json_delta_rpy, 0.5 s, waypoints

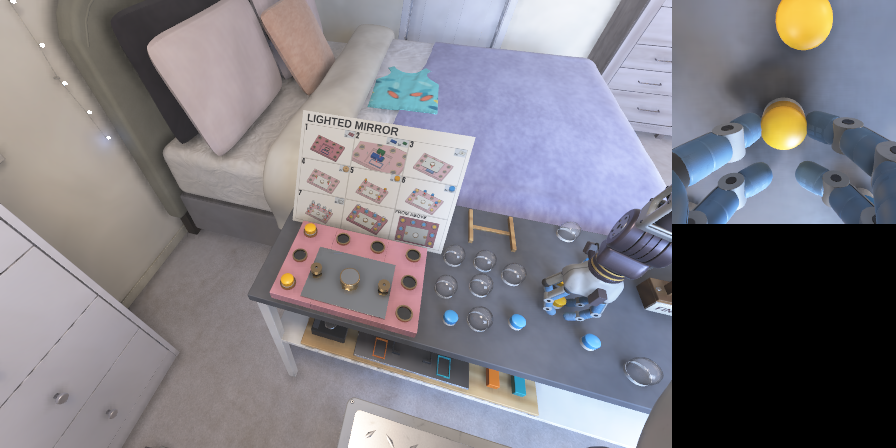R 681 -193 23, 0 0 -100, -9 -100 0, 25, tips 18 -20 147, 18 21 147, -18 15 146, -18 -16 146. Base. Camera 247 211 672, 62 18 -76, 28 -96 0

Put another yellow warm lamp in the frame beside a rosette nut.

{"arm": {"position": {"x": -1.8, "y": 5.2, "z": 23.0}, "grip": 0.06, "thumb": {"thumb_x": 0.0, "thumb_y": 28.4, "thumb_z": -14.3}, "index": {"index_x": 0.0, "index_y": -38.7, "index_z": -21.7}, "middle": {"middle_x": 0.0, "middle_y": -32.4, "middle_z": -17.8}, "ring": {"ring_x": 0.0, "ring_y": 32.0, "ring_z": -17.1}}, "base": {"forward": 0.0, "left": -0.2, "turn_left": 0.0}}
